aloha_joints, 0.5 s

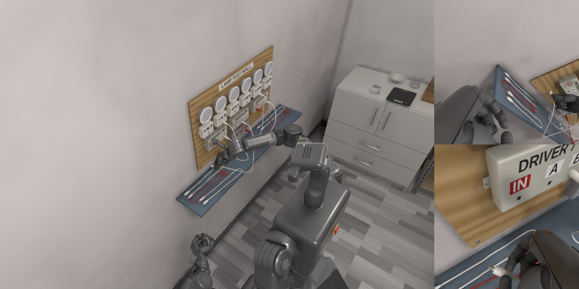R joints 80 39 -80 102 53 -80 129, 556 -120 1007, 22 54 -81, 60 -73 -32, 0, tips 19 38 106, 18 58 108, 7 46 63, -10 43 56, -22 41 51. L joints -27 37 21 130 100 -49 48, 319 202 1017, 6 -100 -5, -94 -8 32, 0, tips 17 -37 106, 19 -57 108, 6 -43 74, -10 -40 66, -22 -39 59. Torso joints 336. Base. Camera -164 656 2149, 49 -55 -68, -78 -63 -5
[-0.476, 0.651, 0.367, 2.273, 1.739, -0.858, 0.841, 0.00, 0.017, -0.037, 0.106, 0.019, -0.057, 0.108, 0.006, -0.043, 0.074, -0.010, -0.040, 0.066, -0.022, -0.039, 0.059, 1.390, 0.674, -1.392, 1.774, 0.918, -1.396, 2.244, 0.00, 0.019, 0.038, 0.106, 0.018, 0.058, 0.108, 0.007, 0.046, 0.063, -0.010, 0.043, 0.056, -0.022, 0.041, 0.051, 0.336, 0.000, 0.000, 0.000]

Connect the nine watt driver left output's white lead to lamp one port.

[-0.476, 0.652, 0.368, 2.275, 1.738, -0.857, 0.844, 0.00, 0.017, -0.037, 0.106, 0.018, -0.056, 0.107, 0.007, -0.044, 0.074, -0.010, -0.040, 0.067, -0.021, -0.039, 0.059, 1.520, 0.748, -1.147, 1.709, 1.347, -1.603, 2.494, 0.00, 0.021, 0.055, 0.094, 0.022, 0.040, 0.095, 0.007, 0.045, 0.063, -0.010, 0.043, 0.056, -0.022, 0.041, 0.051, 0.336, 0.000, 0.000, 0.000]
